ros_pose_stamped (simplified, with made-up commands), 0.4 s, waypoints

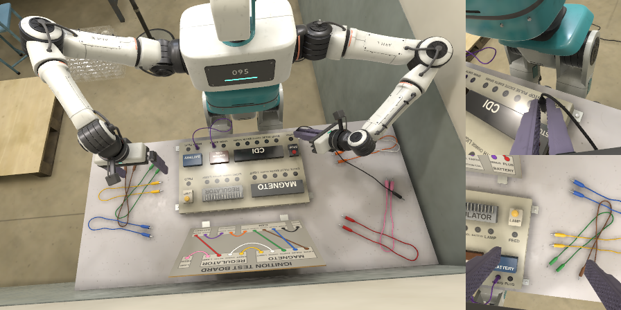R 383 -333 259, 0 0 -100, 0 -100 0, 128. L 236 199 123, -52 -51 -69, -55 81 -18, 10. Base. Camera 653 -1 1017, -37 -6 -93, 6 99 -9
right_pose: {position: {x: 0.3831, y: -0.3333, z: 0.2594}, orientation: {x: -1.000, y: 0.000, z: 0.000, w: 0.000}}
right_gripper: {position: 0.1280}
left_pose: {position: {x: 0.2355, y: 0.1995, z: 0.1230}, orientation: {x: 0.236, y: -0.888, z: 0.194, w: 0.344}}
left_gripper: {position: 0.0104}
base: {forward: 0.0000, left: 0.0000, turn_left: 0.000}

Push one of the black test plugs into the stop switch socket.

right_pose: {position: {x: 0.3831, y: -0.3333, z: 0.2593}, orientation: {x: -1.000, y: 0.000, z: 0.000, w: 0.000}}
left_pose: {position: {x: 0.2199, y: 0.1922, z: 0.1019}, orientation: {x: 0.356, y: -0.845, z: 0.156, w: 0.367}}
left_gripper: {position: 0.0000}
